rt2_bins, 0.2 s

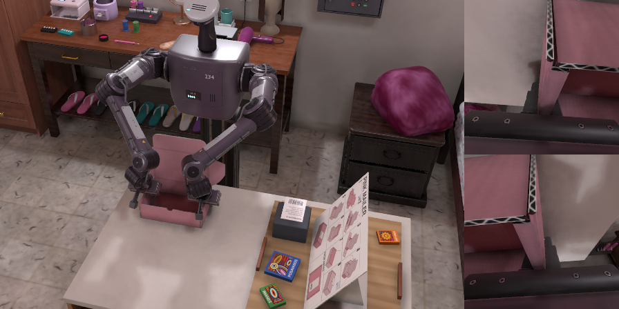R 442 -112 22, -51 -3 -86, 5 -100 1, 9. L 433 113 23, -51 -3 -86, 5 -100 0, 9. Base. Camera 1827 579 1450, -75 -20 -63, -27 96 1

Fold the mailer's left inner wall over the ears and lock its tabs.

0 128 128 128 128 128 128 238 121 128 123 128 137 127 236 128 128 128
